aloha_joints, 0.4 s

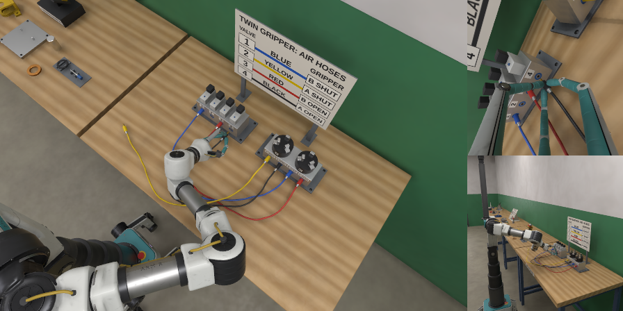R joints 83 38 -124 110 6 -61 -69, 684 -91 932, 80 6 -60, -60 -4 -80, 10, tips 0 -9 198, 11 4 199, -12 4 199. Torso joints 433. Camera 319 -464 1998, 29 25 -92, 67 -74 1
[1.447, 0.657, -2.160, 1.922, 0.099, -1.067, -1.201, 0.05, 0.000, -0.009, 0.198, 0.011, 0.004, 0.199, -0.012, 0.004, 0.199, 0.433]

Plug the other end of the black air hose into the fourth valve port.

[1.445, 0.659, -2.160, 1.885, 0.072, -1.018, -1.212, 0.00, 0.000, -0.005, 0.196, 0.000, -0.001, 0.195, 0.000, 0.000, 0.195, 0.433]
